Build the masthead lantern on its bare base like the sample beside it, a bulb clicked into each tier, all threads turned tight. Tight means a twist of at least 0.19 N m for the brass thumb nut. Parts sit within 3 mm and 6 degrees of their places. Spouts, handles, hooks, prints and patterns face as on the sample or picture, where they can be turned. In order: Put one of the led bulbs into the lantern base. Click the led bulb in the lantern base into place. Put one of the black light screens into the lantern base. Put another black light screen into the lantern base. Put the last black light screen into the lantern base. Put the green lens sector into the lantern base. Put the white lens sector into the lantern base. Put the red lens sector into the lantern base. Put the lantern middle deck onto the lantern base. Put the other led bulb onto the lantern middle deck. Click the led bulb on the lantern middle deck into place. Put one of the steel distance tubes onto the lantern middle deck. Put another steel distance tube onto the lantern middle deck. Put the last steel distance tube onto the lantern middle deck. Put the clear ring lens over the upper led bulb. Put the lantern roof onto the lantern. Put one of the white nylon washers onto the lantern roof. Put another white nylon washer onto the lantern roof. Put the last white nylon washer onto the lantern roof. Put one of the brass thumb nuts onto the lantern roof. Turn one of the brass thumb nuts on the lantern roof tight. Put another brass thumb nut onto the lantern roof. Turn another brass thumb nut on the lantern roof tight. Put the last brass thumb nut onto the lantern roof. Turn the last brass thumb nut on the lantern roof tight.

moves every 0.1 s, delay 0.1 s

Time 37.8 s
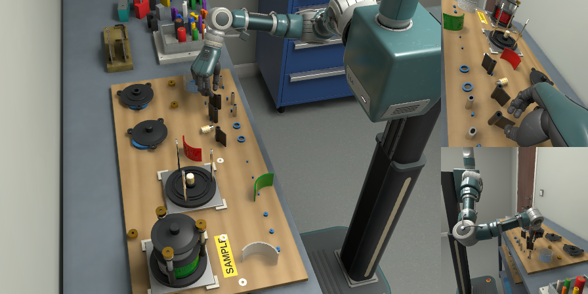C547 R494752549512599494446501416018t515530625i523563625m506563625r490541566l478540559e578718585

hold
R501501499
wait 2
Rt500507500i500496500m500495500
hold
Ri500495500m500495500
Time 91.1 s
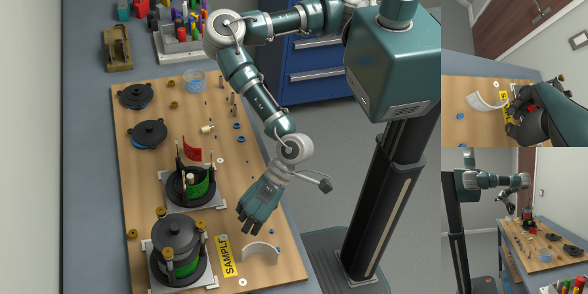C547 R521744414478597511451499413011t515534624i524560625m506560625r490540566l479539560e504663495

R512504487499484499500e499512504
R511503488500485499500e499509503
R509502492500489499500
R506502495500493499500
R503501497
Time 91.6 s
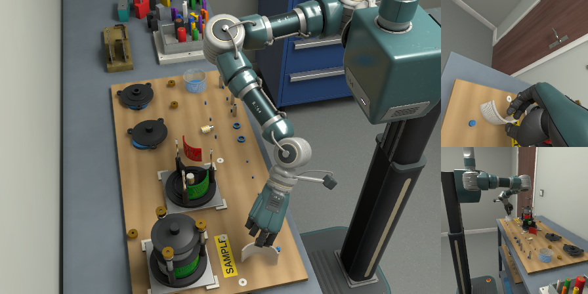C547 R526746409478597506473500404011t515534624i524560625m506560625r490540566l479539560e504666495

R501500499499499500500
hold
R501500500500500500500
hold
hold
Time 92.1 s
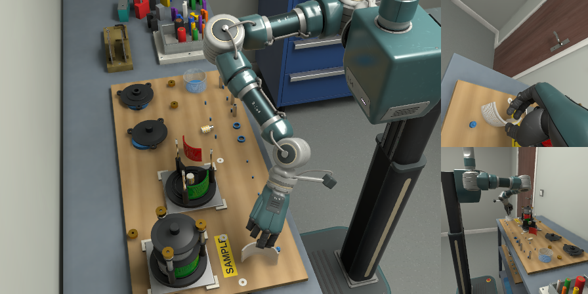C547 R526746408478597506474500404011t515534624i524560625m506560625r490540566l479539560e503667495

R502504500t500496500i500503500m500503500
R502508501m500504500
R502511501i500503500
R501512501
R501511500
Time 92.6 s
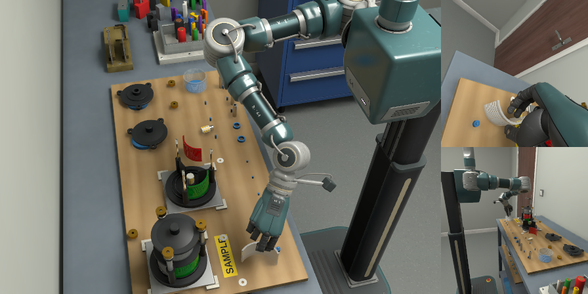C547 R526751409478597506474500404019t515530624i524563625m506564625r490540566l479539560e504670495

R501509500
R501505500
hold
R501500500
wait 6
Rt500504500i500495500m500496500
hold
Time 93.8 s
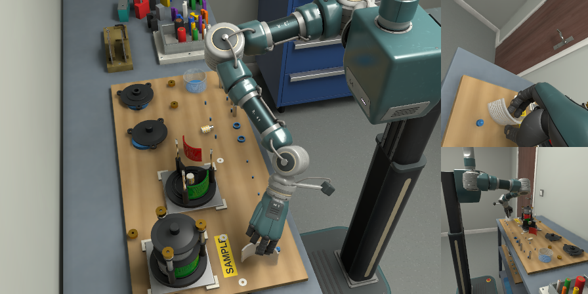C547 R526753409478597506474500404019t515530624i524564625m506564625r490540566l479539560e504672495

Ri500495500m500496500
Rt500503500i500495500m500496500
Rt500503500i500495500m500496500
Rt500503500i500495500m500496500
Rt500503500i500494499m500495500
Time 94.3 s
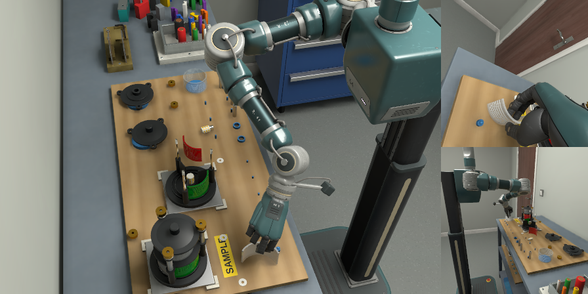C547 R526753409478597506474500404006t515536624i524555626m506557625r490540566l479539560e504672495

Rt500503500i500495500m500495500
Rt500499500i500499500m501500500
Rt501507498i499497499m500499499r500500499l500500499
Rt502514495i498494496m499496497r500500497l501500497
Rt503519493i498495497m499493496
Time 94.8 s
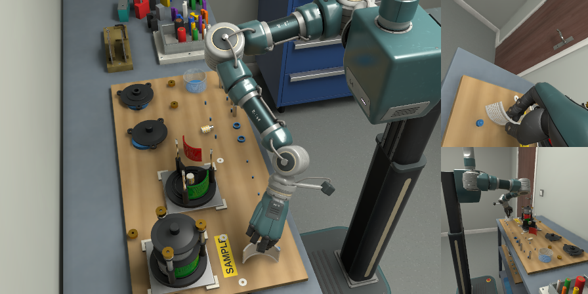C547 R526753409478597506474500404002t514535624i524550626m507555625r490540565l478539559e504672495

R501496500r500500497
R501490500t502517494i498492496m500491496r500500497l501500497
R498482503500497500500i498490496e497482506
R492477509500491500500t502515495r500500497e494471516
R486475514500486500500r499500497l500500498
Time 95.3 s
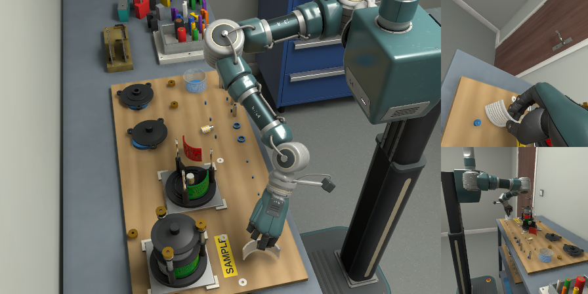C547 R525748410478597505477500403000t515538624i524553625m507555625r491540561l480539555e503665498

R483477517501484500500
R481478518501482500500
R481479517500482500500m498492496r500501498l500501498e498470532
R482479517500482500500e501471528
R483481518501482500500e505464520
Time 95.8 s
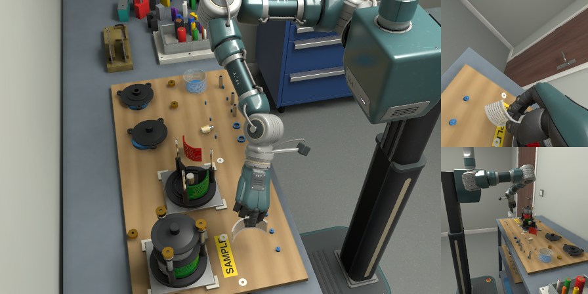C547 R515736419477597498508500400000t515538624i524552625m507555625r490540558l479540553e501648514

R483481516501482500500e507467515
R483482513500484500500r500502499l500501499e503485521
R484483512500485500500e498510529
R484482514500483500500
R483481517500482499500
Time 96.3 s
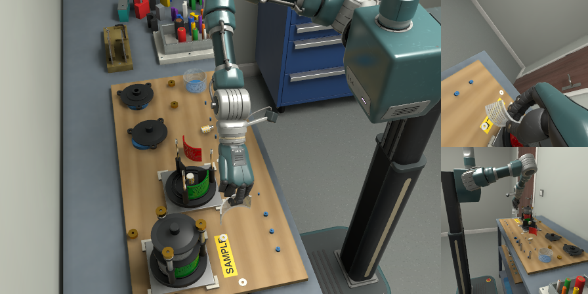C547 R505726427478597492537501407000t515538624i524552625m506555625r490542556l478541551e502645527

R482480517500481499500
R483480516500481500500
R482480516500481501500
R481480516500481500500e500507505
R481480516501481500500e500504502
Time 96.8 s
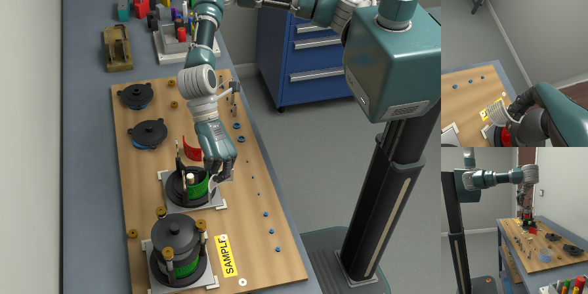C547 R495715436483597486566501425000t515538624i524552625m506555625r490542556l478541551e502654537

R481480516501481501500e499503497
R481480516500482500500e499503496
R481480516500482500500e499498493
R481480516501482500500
R481480516501481501500
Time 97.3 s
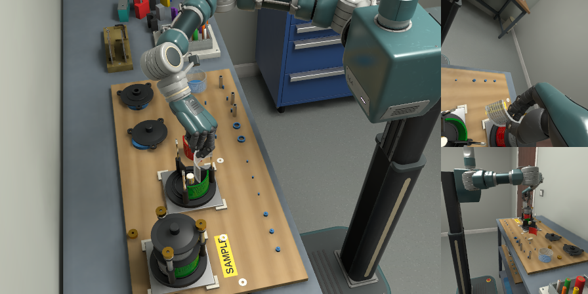C547 R484705445489598481587500451000t515538624i524552625m506555625r490542556l478541551e501654535

R481480516501482501500
R481483516501482500500
R481490516501482500500
R481500515501482500500e499497479
R482518514501483501500e499504481
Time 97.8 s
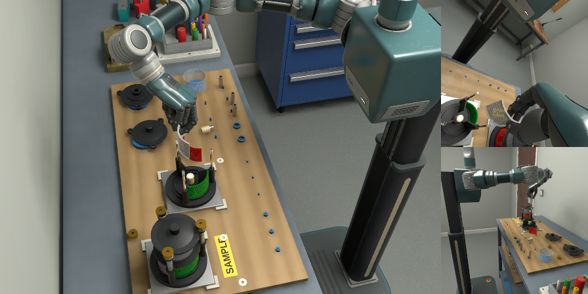C547 R475697453495598479598501480000t515538624i524552625m506555625r490542556l478541551e501653528

R485534512500486501500e498513484
R490548509501490500500e498524486
R494550505501494500500t501516494r499501500l500501500e499525488
R498549502500496501500e499524490
R500543501500498501500
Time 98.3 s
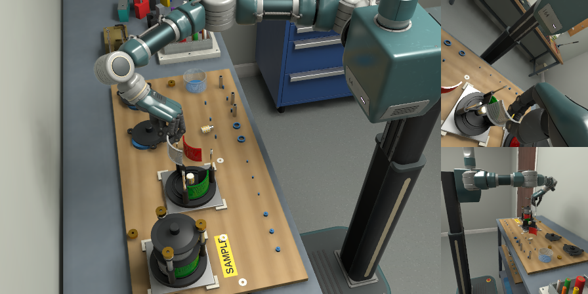C547 R467718460500598479600500503000t515538624i524552625m506555625r490543556l478541551e500663520

R501532500
R501520499
R501508499
R502502500
hold
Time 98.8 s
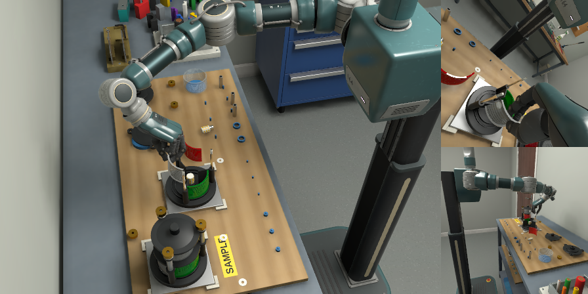C547 R467731460500598479600501504000t515538624i524552625m506555625r490543556l478542551e500668519

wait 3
R502499499
hold
R502499499
R502499499
hold
hold
R502501499499501499500
R502503498498503496500
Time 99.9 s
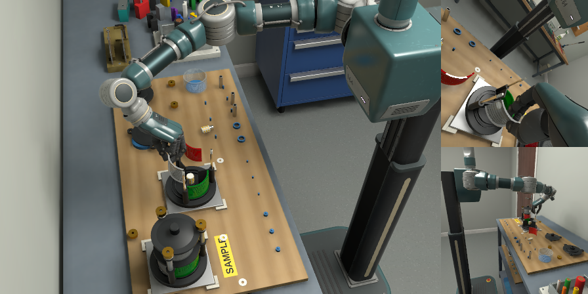C547 R467730460500598479600501504000t515538624i524552625m506555625r490543556l478542551e500669519

R502505498498504494500
R502505499498502495500
R502505499499501498500
R502505499
R502505499
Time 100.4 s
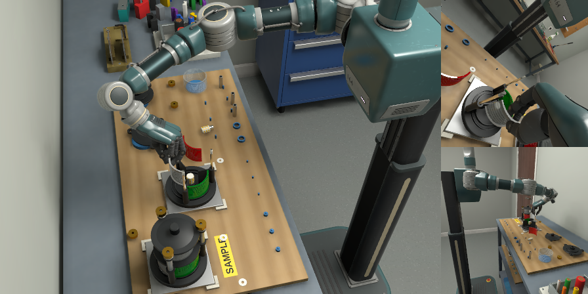C547 R467733459506597476600494500000t515538624i524552625m506555625r490543556l478542551e500672518

R502503499
hold
hold
R502507500500501500500
R503515501500502500500
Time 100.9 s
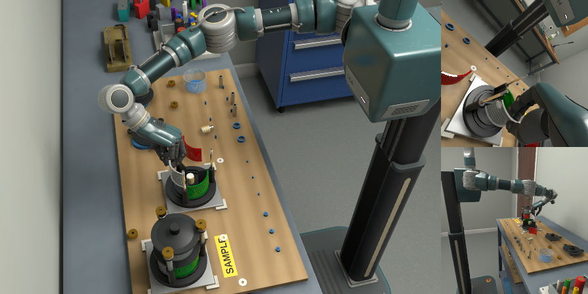C547 R467735459505597476600494500000t515538624i524552625m506555625r490543556l478542551e500673517

R503523501500503500500
R503526501500503500500e502512497
R503522500500502500500
R502512499
R502505499
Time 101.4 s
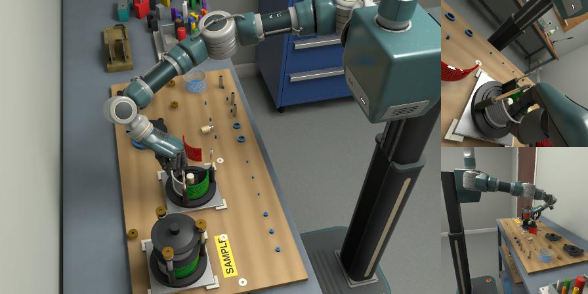C547 R468746460505597476600494495000t515538624i524552625m506555625r490543556l478542551e501679517

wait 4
R502500500
hold
hold
R502501500t501508498i498495498m500496498
Rt501500500i500499500m500499500
Rt500499500i500501500m500501500
Rt500499500i500502500m500502500
Rt500499500i500503500m500503500
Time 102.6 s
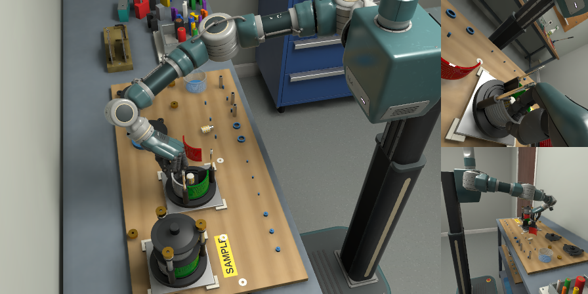C547 R468747460505597476600494496004t514536624i524553626m506556625r490543556l478542551e501679517

Rt500498500i500503500m500503500
Rt500497500i500503500m500503500
Ri500504500r500499502l500499501
Rt501500500i500504500r500498503l501498503
Rt501500500m500501500r501497505l501498506
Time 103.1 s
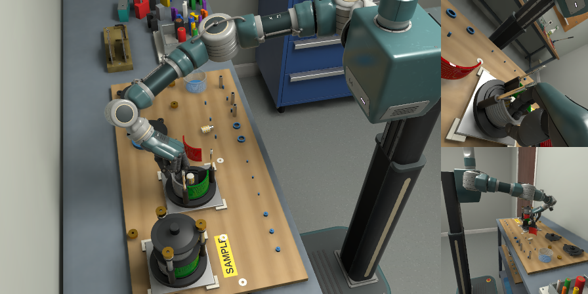C547 R468747460505597476600494496011t514533624i524559626m506560625r490542558l478541552e501679517

R501495500r500499506l500500504
R501487500r500500504l500500503
R502476500r500501503l500500502
R502463499r500500502
R503453502500498501500r500500502e497474510
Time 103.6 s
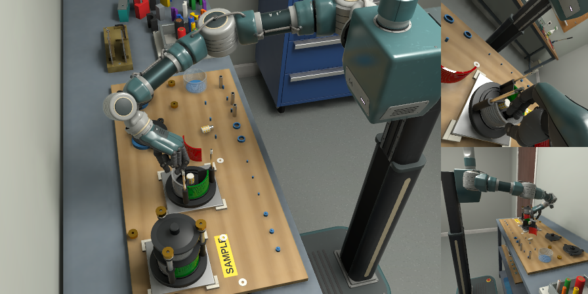C547 R468738460505597476600494495012t515534624i524560626m506560625r490541564l478540558e500675520

R504449509501495501500l501500501e496470509
R506457517502490501500r500499501
R507472525502485502500r500499501
R508487530502482502500l500499501
R508497532502481502500
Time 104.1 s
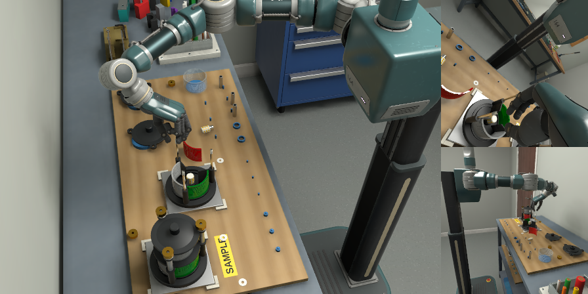C547 R470719470506598479599497516012t515534624i524560626m506560625r490540566l479540559e500663528

R508506532503482503500
R508513532503482503500
R509522530503482502500e502501514
R508532528503483502500e503506512
R506540523502486502500e502512508
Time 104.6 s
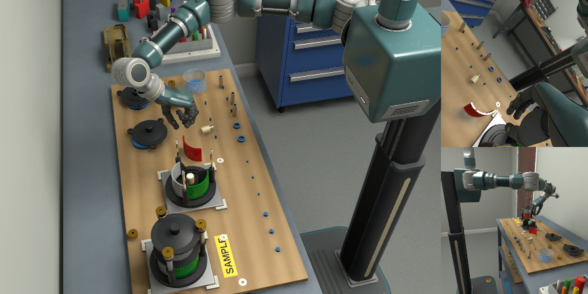C547 R474727486508599485589500545012t515534624i524560626m506560625r490540566l478539559e501663536

R505544516501490501500
R503539508501495501500
R502528502501498501500
R502515500
R502506499
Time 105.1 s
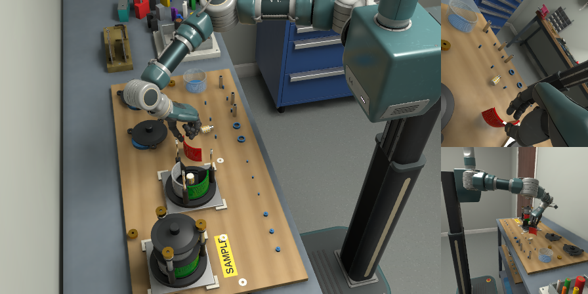C547 R475746493508599488583500556012t515534624i524560626m506560625r490540566l478539559e502671538

hold
hold
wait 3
R501498499
hold
hold
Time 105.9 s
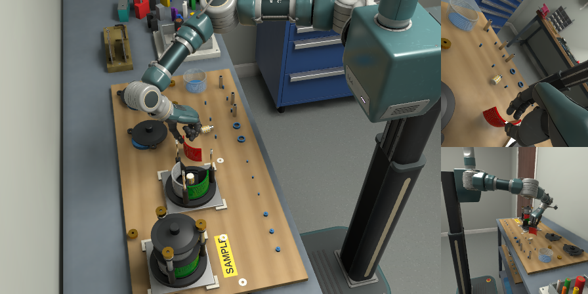C547 R475746493507599488583500556012t515534624i524560626m506560625r490540566l478539559e502671538

hold
R501503499t500496500i500504500m500504500
R501507499
R502511500
R502512500
R502511500
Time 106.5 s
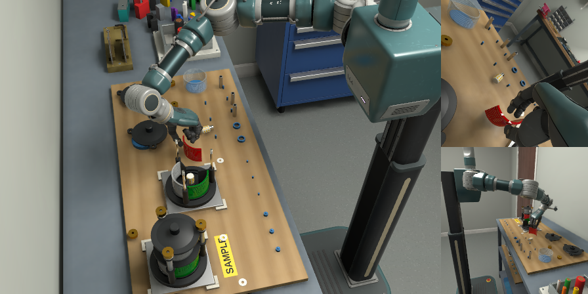C547 R475751493508599488583500556019t515530624i524564626m506564625r490540566l478539559e502674537

R501508499
R501504499
hold
hold
Rt500502500i500496500m500497500
Rt500504500i500494500m500495500
